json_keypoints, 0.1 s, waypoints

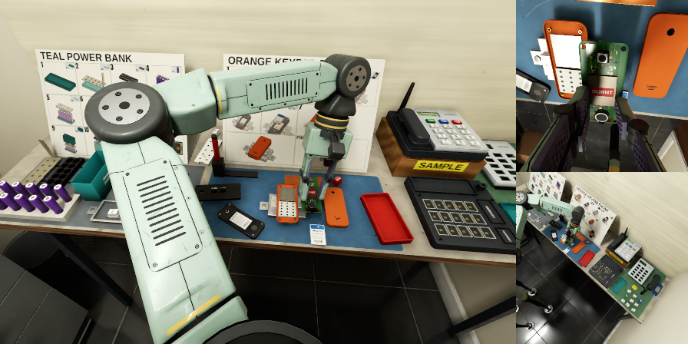R 617 -94 887, -31 11 -94, 2 -99 -12, 29. Base. Head 4 45. Camera 237 5 1320, 70 5 -71, 6 -100 0
{"arm": {"points": [654.1, -107.4, 1000.5, 616.3, -70.2, 890.1, 617.1, -118.6, 884.3]}, "base": [0.0, 0.0, 0.000], "head": [0.065, 0.789]}

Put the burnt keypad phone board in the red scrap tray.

{"arm": {"points": [650.6, -158.1, 1002.6, 614.3, -121.1, 892.0, 613.5, -166.3, 886.5]}, "base": [0.7, 0.1, 0.000], "head": [0.062, 0.789]}
